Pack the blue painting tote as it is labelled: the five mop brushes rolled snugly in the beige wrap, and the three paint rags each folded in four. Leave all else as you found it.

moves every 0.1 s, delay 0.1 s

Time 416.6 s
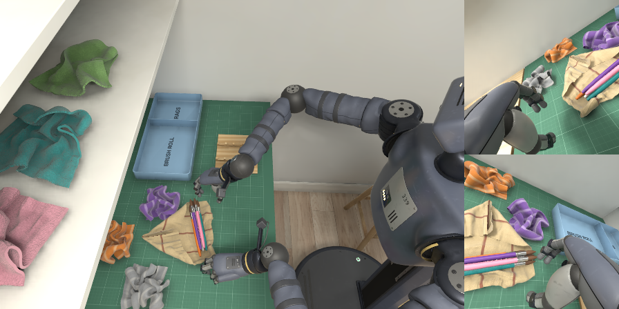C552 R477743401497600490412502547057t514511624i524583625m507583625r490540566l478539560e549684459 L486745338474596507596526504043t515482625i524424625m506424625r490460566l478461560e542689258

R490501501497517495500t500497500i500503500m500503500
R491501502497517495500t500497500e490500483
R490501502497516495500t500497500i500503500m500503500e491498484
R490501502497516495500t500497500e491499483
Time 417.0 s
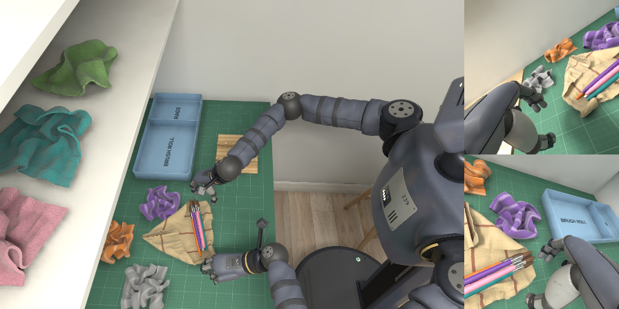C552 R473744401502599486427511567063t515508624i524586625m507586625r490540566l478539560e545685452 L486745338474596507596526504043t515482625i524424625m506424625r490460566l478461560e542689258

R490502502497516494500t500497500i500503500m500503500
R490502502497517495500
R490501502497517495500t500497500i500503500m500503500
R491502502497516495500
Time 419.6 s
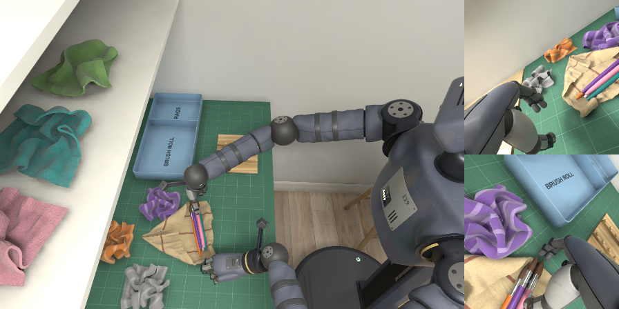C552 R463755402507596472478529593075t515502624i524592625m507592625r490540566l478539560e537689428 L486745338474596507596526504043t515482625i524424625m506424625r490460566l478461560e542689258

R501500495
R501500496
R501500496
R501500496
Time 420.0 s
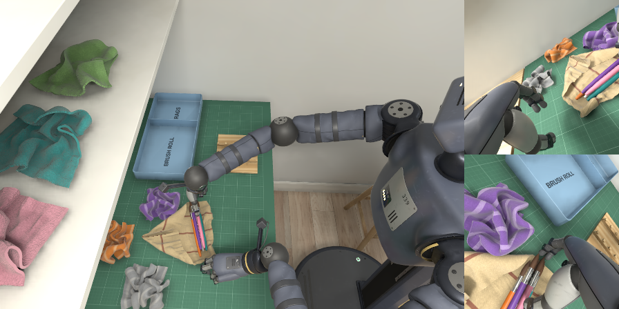C552 R464755400507596472478529593076t515502624i524592625m507592625r490540566l478539560e537689428 L486745338474596507596526504043t515482625i524424625m506424625r490460566l478461560e542689258

R501499496
R502499495
R501500495
R501500495
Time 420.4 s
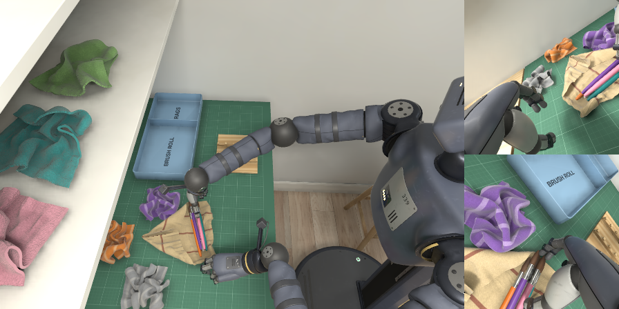C552 R464755398507596472478529593076t515502624i524592625m507592625r490540566l478539560e537689427 L486745338474596507596526504043t515482625i524424625m506424625r490460566l478461560e542689258

R501500496
R501500495e500497499
R501500496
R501500496
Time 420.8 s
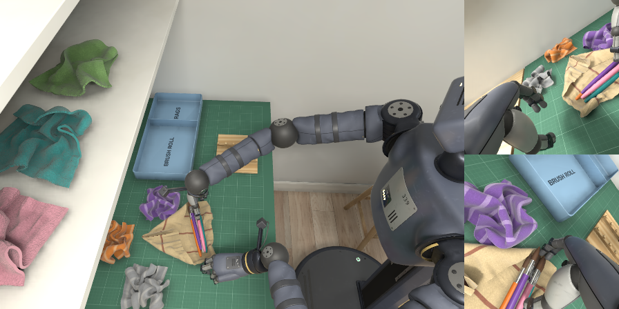C552 R465755396507596471478529593076t515502624i524592625m507593625r490540566l478539560e537689426 L486745338474596507596526504043t515482625i524424625m506424625r490460566l478461560e542689258

R502500496
R502500496
R501500496i499500501
R501500495
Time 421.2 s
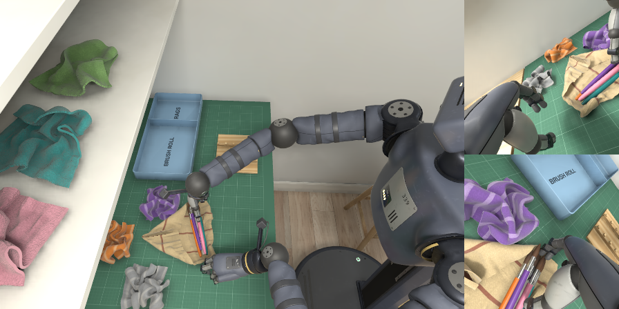C552 R465755395507596472478529593076t515502624i524592625m507593625r490540566l478539560e537689425 L486745338474596507596526504043t515482625i524424625m506424625r490460566l478461560e542689258

R501500495
R501500496i500499500
hold
R500500499i500499500
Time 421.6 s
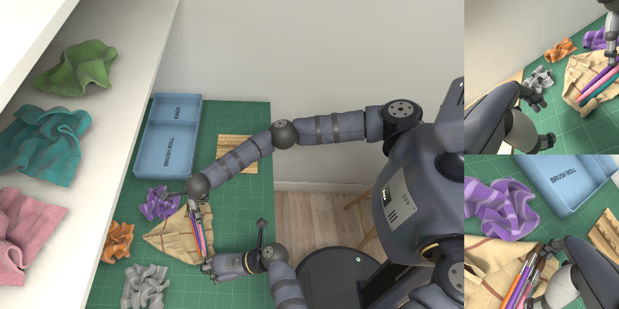C552 R465755393507596472478529593076t515502624i523593626m507593625r490540566l478539560e536689424 L486745338474596507596526504043t515482625i524424625m506424625r490460566l478461560e542689259

Ri500499500
hold
hold
R499499504
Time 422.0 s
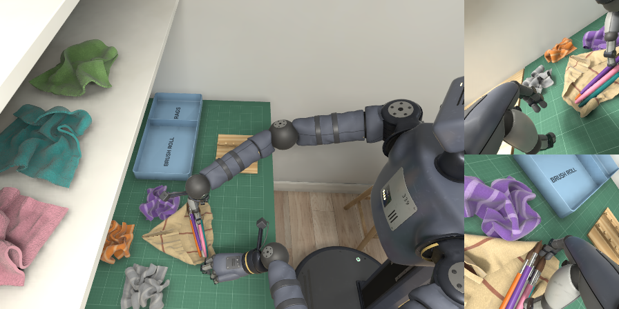C552 R465755393507596472478529593076t515502624i523592626m507593625r490540566l478539560e536689424 L486745338474596507596526504043t515482625i524424625m506424625r490460566l478461560e542689259

R498498509
R498497512500499500500
R497497511
R495498509500498500500
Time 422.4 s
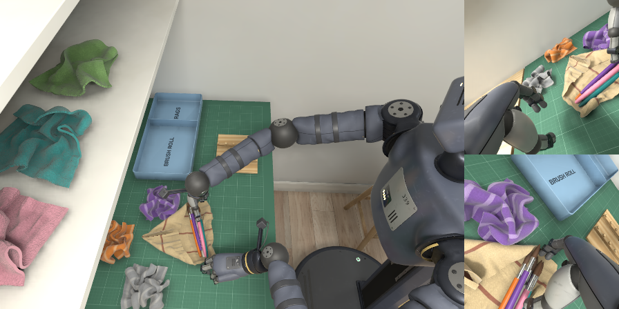C552 R465754396507596472477529593075t515502624i523592626m507593625r490540566l478539560e537689426 L486745338474596507596526504043t515482625i524424625m506424625r490460566l478461560e542689258

R492498507500497500500i500501499
R490499504500497500500
R489499502500497500500i500501500
R489499502500497500500
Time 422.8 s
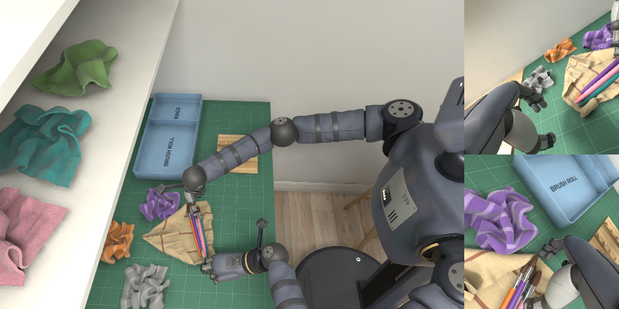C552 R462753399508596472474530592076t515502624i523592625m507593625r490540566l478539560e536688425 L486745338474596507596526504043t515482625i524424625m506424625r490460566l478461560e542689258

R490498502500497501500
R494498500
R499499498
R502500496
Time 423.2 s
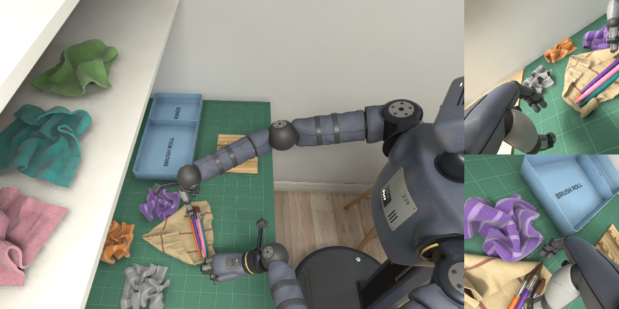C552 R458753399509596472470530591076t515502624i523593626m507593625r490540566l478539560e535686421 L486745338474596507596526504043t515482625i524424625m506424625r490460566l478461560e542689258

R502501496
R502500497
R501500496
R501500496
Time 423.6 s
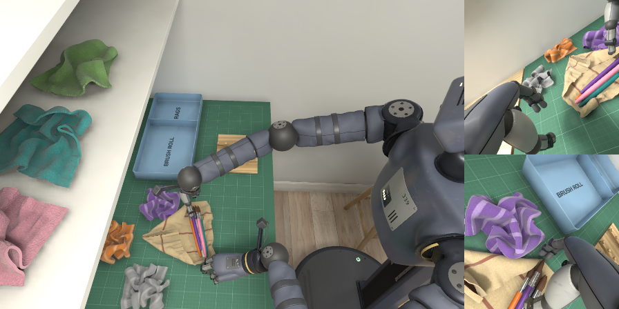C552 R458753398509596472470529591076t515502624i523593626m507593625r490540566l478539560e535687421 L486745338474596507596526504043t515482625i524424625m506424625r490460566l478461560e542689259

R502500496
R502500496
R501500496
R501499496
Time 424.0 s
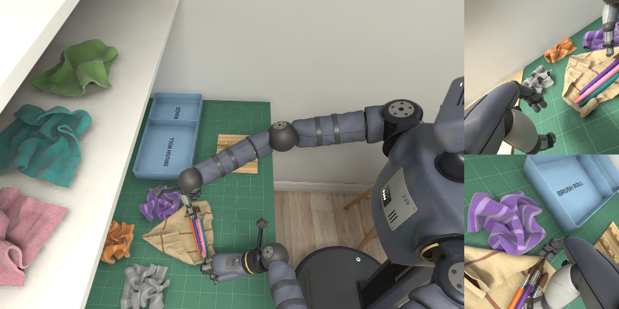C552 R459753396509596472470529591076t515502624i523593626m507593625r490540566l478539560e535687420 L486745338474596507596526504043t515482625i524424625m506424625r490460566l478461560e542689259

R502499496
R502500496
R501500496
R501500496
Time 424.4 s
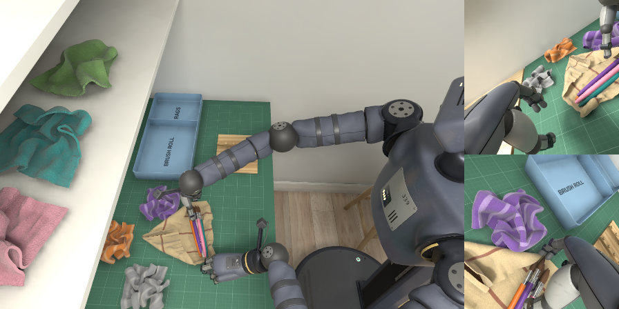C552 R459753394509596472470529591076t515502624i523593626m507593625r490540566l478539560e535687420 L486745338474596507596526504043t515482625i524424625m506424625r490460566l478461560e542689258

R501500496
R502500496
R502500496
hold
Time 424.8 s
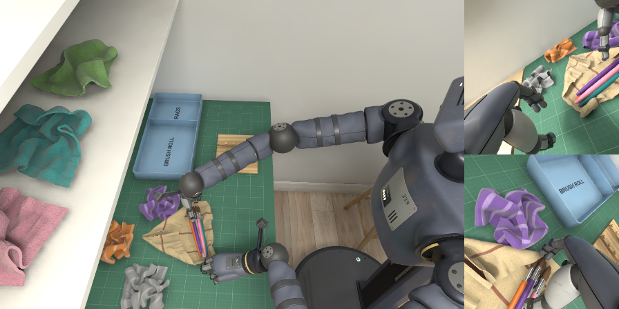C552 R460753392509596472470529591076t515502624i523593626m507593625r490540566l478539560e535687419 L486745338474596507596526504043t515482625i524424625m506424625r490460566l478461560e542689258

hold
hold
hold
hold
hold
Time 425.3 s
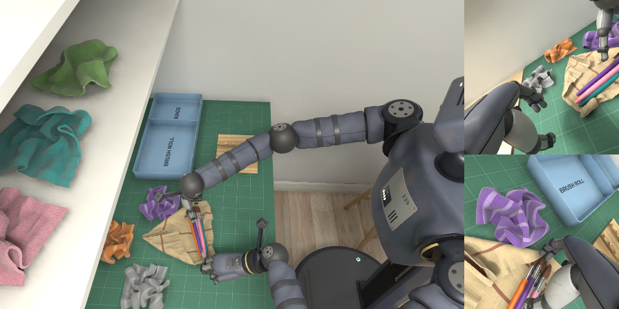C552 R460753392509596472470529591076t515502624i523593626m507593625r490540566l478539560e535687419 L486745338474596507596526504043t515482625i524424625m506424625r490460566l478461560e542689258

R501500500
hold
hold
R500500500
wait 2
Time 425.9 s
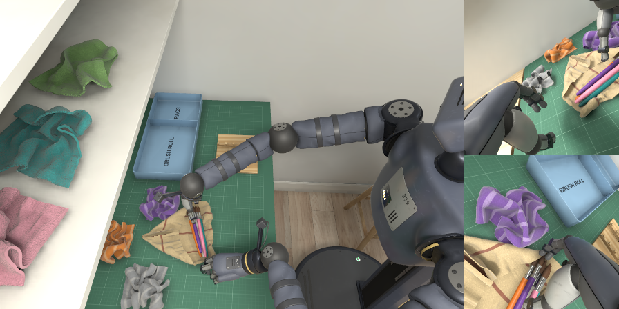C552 R460753392509596472470529591076t515502624i523593626m507593625r490540566l478539560e535687419 L486745338474596507596526504043t515482625i524424625m506424625r490460566l478461560e542689258

hold
R499490504504495501500t500502500i500497500m500498500
R499480508507489502500t500506501i500499500r500500499l501500499e498488515
R501481509507486504500t500504500i500498500m500497500l501500500 L500500501
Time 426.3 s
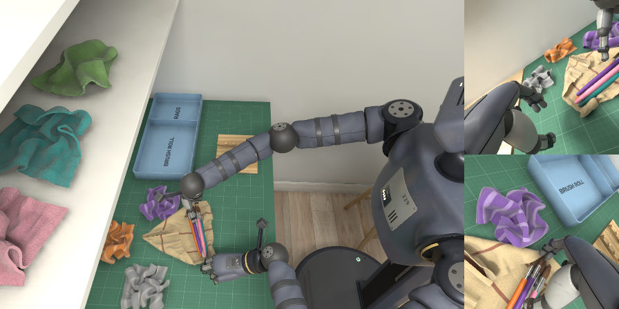C552 R460752393509596474467527591075t515502624i523592626m507592625r490540566l478539560e535687420 L486745338474596507596526504043t515482625i524424625m506424625r490460566l478461560e542689258

R504489507505486506500t500504500m500499500 L501500502
R506494504504485507500t500506500i500497500m500497500r500501498l500501498 L500500502500501501500
R506497502504484507500t500503500i500496500m500495500r500500501l500500501 L500500502
R507499501504484507500i501496500r500500501l500500501 L500501502500500501500
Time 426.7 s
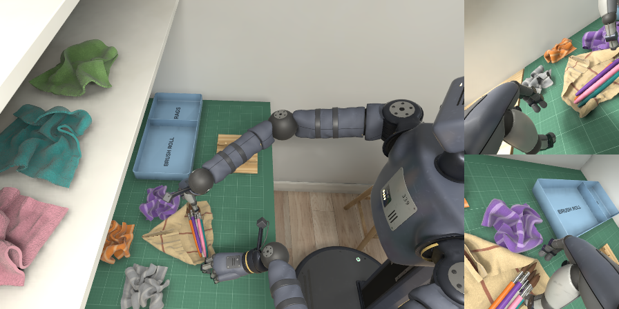C552 R461746396505599485447516583068t515507624i523590626m507590625r490540565l479539559e536684431 L486746339473596508596527504043t515482625i524424625m506424625r490460566l478461560e542689259

R507500501503484507500t500501500i501496500m500495500 L500500502501500501500
R508500501503484507500t500501500i501500500m499500500 L500500502
R508500501503485507500t500505500i500498500m500498500r500500498l500500499 L501500502500500501500t500499500i500501500m500501500
R508500501503485507500t500502500i500497500m500497500r500500499l501500500 L501501503500501501500
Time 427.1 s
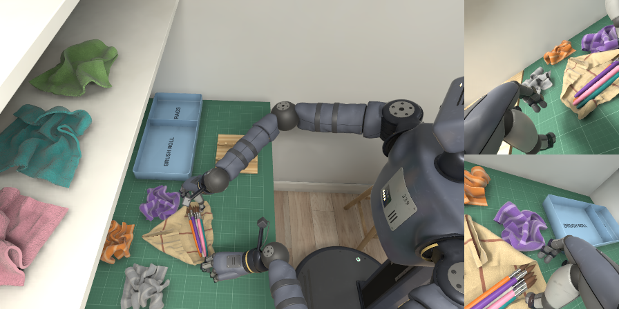C552 R464746397498600491427505568060t515510624i524586626m506584625r490540566l479539560e540685441 L486746340472596508596528503043t515482625i524424625m506424625r490460566l478461560e542689259

R508500501504484506500t500502500i499498500m500498500e508495520 L500501502500501501500t500498500
R509500501504484506500t500506500i499496500m500496500r500500498l500500498 L500500502500500501500t500499500
R508500502503484507500t500503500i500495500m500496500r500500501l499500500 L500500502501500501500
R508501502503484507500m500496500l500500501 L500501503
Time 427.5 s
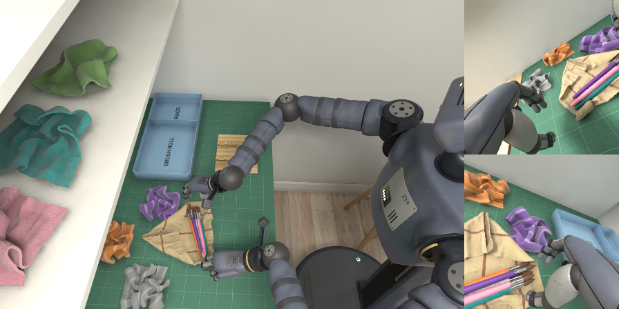C552 R467745397489599495413493549054t515513624i523583626m506582625r490540565l479539559e543684450 L486746341471595509596529503041t515481625i524425625m506425625r490460566l478461560e542690260

R508501501503485507500t500501500i500499500m500499500l500500501 L500501503500500501500t500499500
R508502501502485507500t500507499i500498499m500497499r500501498l501500498 L500500504500501502500i500501500m500501500
R508502501501484507500t500499500i500499500m500499500r500501500l501500500 L499501505500501503500i501500500
R508503502500484508500t500503500i500496500m500497500r500500499l500500499 L499502508501501503500t500495499i500502500m500502499l501500499
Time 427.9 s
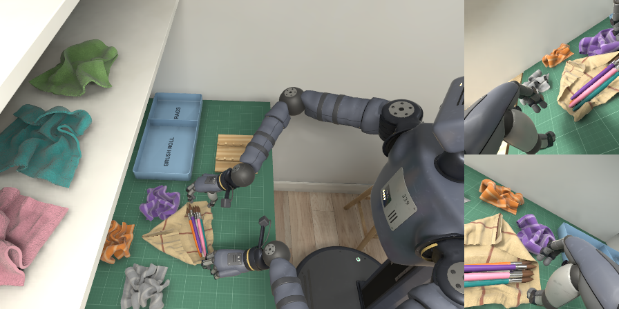C552 R470746398480598496406482527047t515517624i524579625m506579625r490540566l478539559e548684458 L486746342469595510595531502040t515480625i524425625m506425625r490460566l478461560e542691261

R507503502498484508500r500500501l500500501e516502519 L499504512502501504500t500498500i500502500m500502500l501500500
R507504502497485508500i500499500m500499500e516501518 L499505514502502505500t500496500m500502500
R507504502497485508500t500506500i500498500m500498500r500500498l500501499 L500505514501502506500t500500501i500502500m500502500
R507505502497484508500t499500500i500499500m500499500r500500501l500500501 L499504514501502506500t500497500i500502500
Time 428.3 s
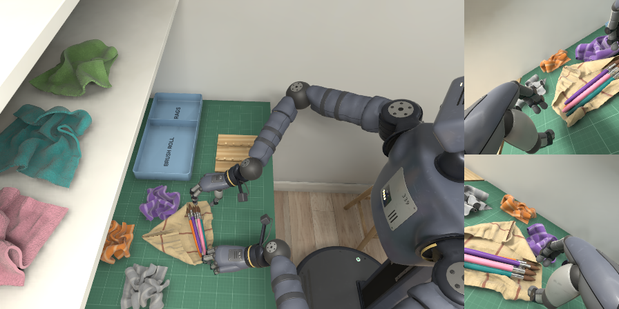C552 R473747398470595488405470505041t515520624i524576625m506576625r490541565l479539559e555685466 L485748347464592512593536501035t515477624i524427625m506427625r490460566l479461560e541694264

R506505502497484508500t500504500i500497500m500497500r500500499l500500499 L499504514502501505500t499500500i500502500m500502500
R506506502497485508500t500501500i500497500r500500502l501500501 L499504514502501505500e497506512
R507505502497485507500t500502500i500499500m500499500r500500501 L498505514502502506500t499500500i500502500m500502500
R507505501497484508500t500507499i500497500m500497500r500500498l501500499 L498505514502502506500t500495499m500501500
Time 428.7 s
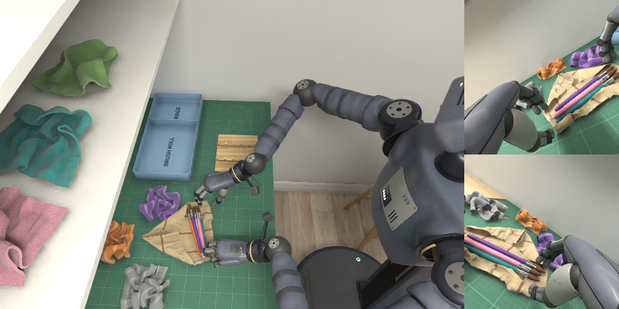C552 R476749398463590477410459484036t515523624i524573625m506573625r490541565l478539559e563688472 L484749353457589515590544500032t515476625i524429625m506429625r490460566l479461560e540698268

R506505502497485507500t500500499i500499500m500500501r500499500l500500501 L499505512501501505500t500499500i500499500m500499500
R504504502498491504500t500504500i500497500m500498500r500500499l500500499 L500502508501501503500i500501500m500501500
Rt500498501i500498500m500497500r500500501l500500501
Rt500502500m500498499 Li500501500m500501500
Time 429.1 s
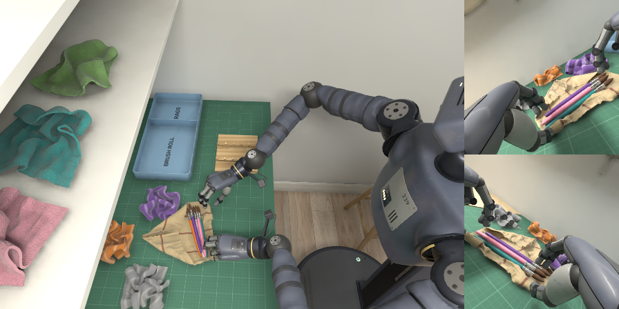C552 R478751399461586466419451469031t515526624i524571625m506572626r490540565l479539559e569693475 L483751359451585518587550499029t515474624i524430625m506430625r490460566l479461560e540701272

Rt500498500m500498500r500500501
hold
hold
R498503496502501493500t500502500i500499500 L500504500500500492500t500499500i500501500m500501500
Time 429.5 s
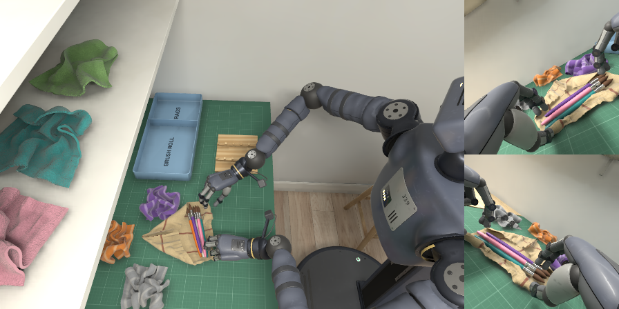C552 R478751399461585466419450468029t515525624i524570625m506570625r490540566l479539560e570694475 L483751358451585518587550499029t515475624i524431625m506431625r490460566l479461560e540701272

R497506492505501486500t500506499i500497499m500498499r500500498l500500498 L499507500500500485500t500498500i500502500m500502500
R494506492507502483500t500501500i500499500m500499500r499500500l500499500 L498508499500500482500t501495499m500501500e493487502
R495508494507502483500t500504499i500497499m500497499r500500499l500500499 L498509499500500482500t500498500i500502500m500502500
R497506497505502488500t500497501i500500501m500500501r500500501l500500501 L499507500500500487500t501496499
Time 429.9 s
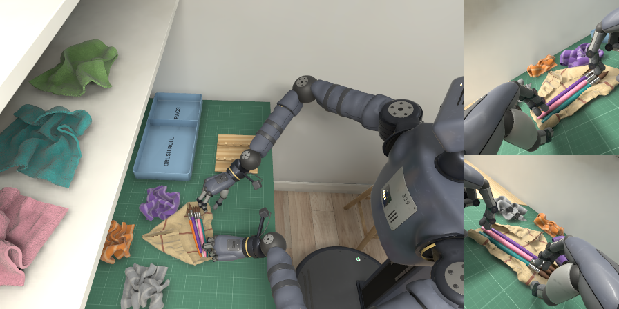C552 R477754396475592471412466468024t515528624i524568625m506568625r490540565l479539559e559681471 L484754358467593518594534499026t515473624i524432625m506432625r490460566l479461560e539698272

R499505500503501493500 L499505501500500493500t500501500
R500505500 L499505501499500497500
R499505500501500499500t500499500 L498505501
R500506499 L497505500
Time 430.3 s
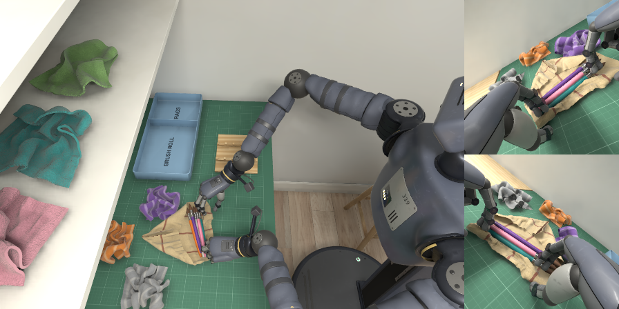C552 R477756396486596476408479468027t515526625i524568626m506568626r490540566l478539559e551672465 L484757359479596517598521499023t515472624i524434625m506434625r490460566l479461560e538696273

R500504499 L496504499
R500503500 L496503499
R500503500 L496502500
hold
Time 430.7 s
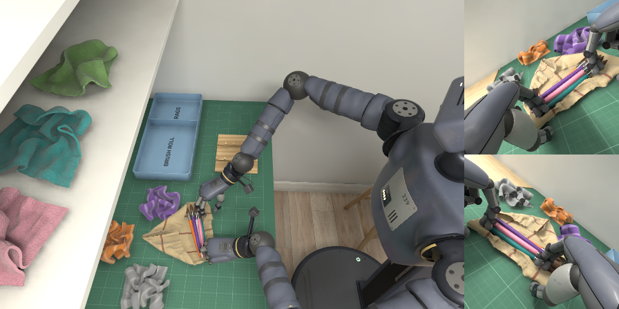C552 R477758396487596477408479468027t515526624i524568626m506568626r490540566l478539559e551674464 L482759358479596517598521499023t515472624i524434625m506434625r490460566l479461560e538697274

hold
hold
Rm500500499
Rt500501500i500498499m500498499 Li500501500m500501500
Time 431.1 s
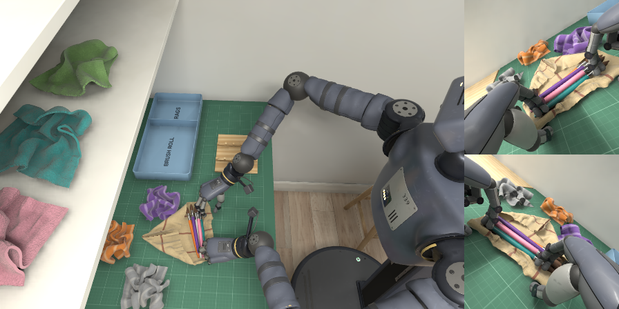C552 R477759395486596477408479468027t515526624i524568626m506568626r490540566l478539559e551674464 L481759359479596517598521499023t515472624i524434625m506434625r490460566l479461560e538697275

R500501500500500499500t500503499i500497499 L500500500500500499500t500498500
R500501500501500498500t501506499i500496499m500497499r500501498l501500498 L500500500500500497500t500495499i500502499m500502499r500499498l500500498
R499501499501500497500t501506499i500497500r500500497l501500497 L500500500500500497500t501494499i500503499m500502499r500500497
R499500499501500497500m500498500r500500497 L500500500500500497500r500500497l500500497
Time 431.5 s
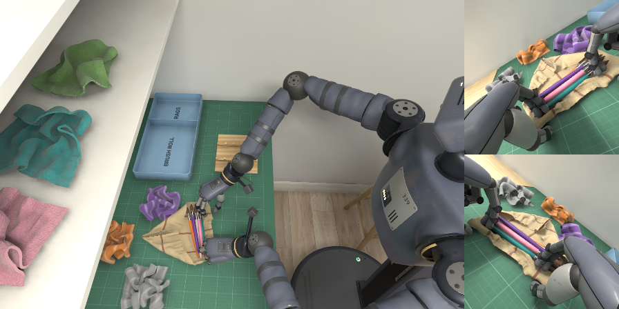C552 R477759396488597477407481468022t515528624i524565625m506566625r490540565l479539559e550673464 L482759359481597517598519499021t515471624i524435625m506435625r490460566l479461559e538697275

R500500500501500497500t500503500i500498500r500500497l500500497e492488491 L500501500500500497500m500502500r500500497
R500500500501500497500t500503499m500498500r500500497 L501500500500500497500t500498500i500501500r500500497l500500498
Rt499496501i500501500m500501501r500500499l500500499 L501500500500500498500i500501500r500500497l500500498
Rt499500501i500498500m500497501r500500505l500500504 Lt500498500i500502500m500501500r500500497l501499498
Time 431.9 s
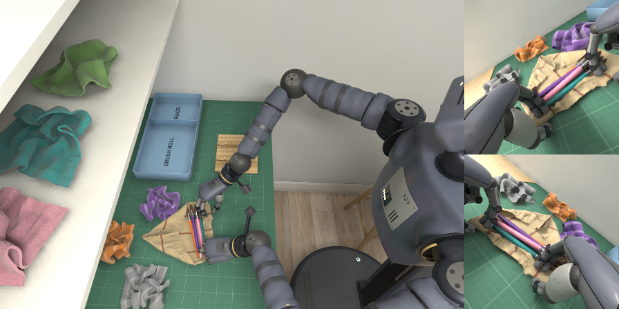C552 R477759395492597479407485467015t516533623i524562625m506564624r490540561l479539555e547668460 L482759359485597517599515499014t516466623i524437624m506437624r490460562l479460556e537696275

Rt500498501i500501500m500501500r500500505 Lm500502500l501499498
Rt500505499i500497500m500498499r500501502l500500502 Lt500498500r500499498l500499498
Rt500506499i500497500m500497499r500500497l501500497 Li500502500m500502500
Rt500506499l501500497 Lt499504501i500498501m500499501r500499501l500500501
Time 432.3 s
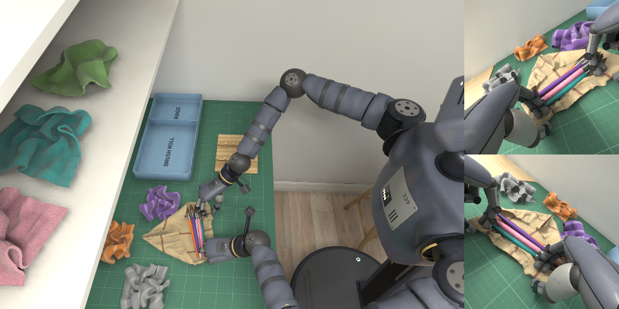C552 R477759395493597479407486467015t515532624i524562625m506563625r490540565l479539559e547668460 L482759359486598517599514499010t516464623i524439624m506439624r490460559l479459554e537696275

Rt500499501i500499500m500498501r500500502l500500502 Lt499503501r500501508l500502506
Rt500499500i500499500r500500503l500500503 Lt500498500i499500500m500501500r500501506l500501505
Rt500503499i500497499m500499499r499501500l500501500 Lt500500501i500503500m500502500r500500506l500501505
Rt500498500i500501500m500500501r500500499l500500499 Lt500498500i500502500r499500501l500500501
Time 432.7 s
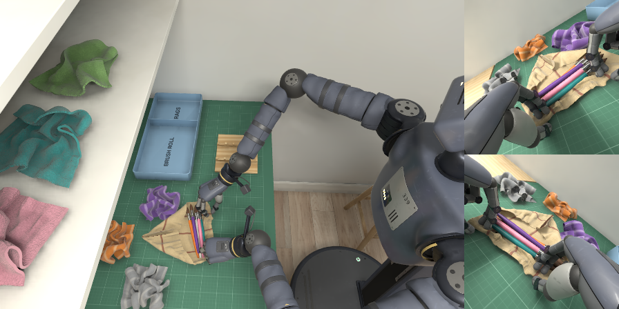C552 R477759395493597479407486467009t515535624i524559625m506560625r490540565l479539559e547668460 L482759359486598517599514499013t515466624i523438625m506438625r491460564l478461558e537696275

Rt500497501m500501500r500500501l500500501 Lt500495498i500503499m500503499r499499498l501500498
Rt500498502i500500501m500499501 Lt500498500i500503500m500503500r500500501l501500500
Rt500502501i500497501m500495500 Lt500498501i500503501m500504501r500500501
Rt500504500i500496500 Lm500503501l500500502
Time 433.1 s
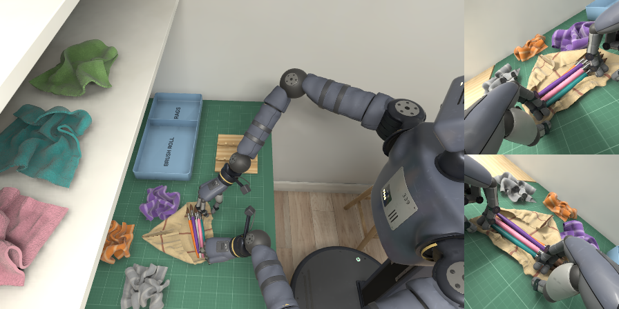C552 R477759395493597479407486467011t515534624i524560625m506560625r490540565l479539559e547668460 L482759359486598517599514499005t516462623i523441624m506442624r490460564l479461558e537696275

Rt500506500i500494500m500495500 Lt500497500i500504500m500504500
Rt500505500i500494500m500495500 Lt500495500i500506500m500506500
Rt500504500i500495500m500495500 Lt500495500i500506500
Rt500506500i500494499m500494500 Lt500496500i500506499m500505500
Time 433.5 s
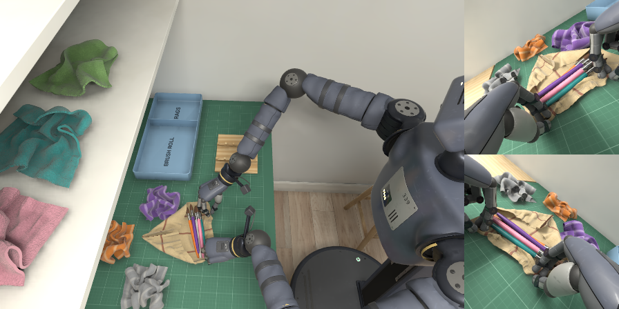C552 R477759395493597479407486467000t515539625i524554626m506554626r490540566l479539560e547668460 L482759359486598517599514499000t515460624i524445626m506446625r490460566l479461560e537696275

Ri500494498m500494499 Lt500495499i500507498m500506499
Rt500507500i500495499m500494499 Lt500494500
Rt500505498i499499500m500496498 Lt500496499i499502500m500503498
Rt500510496i498496498m499492496r500500498l500500498 Lt500490497i498503499m499506497r500500498l500500498
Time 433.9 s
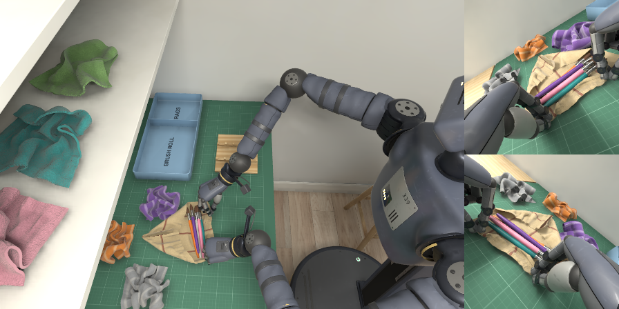C552 R477759395493597479407486467000t515540626i525549625m507552627r490540566l479539560e547667460 L482759359486598517599514499000t516459626i524451625m507449627r490460566l479461560e537695275

Rt500513496i498494498m499491496r500500497l501500497 Lt500488496i498506498m499508496r500500497l501500497
hold
Rr500500497l501501497 Lr500500497l501499497
Rr500500497 Lr500500497
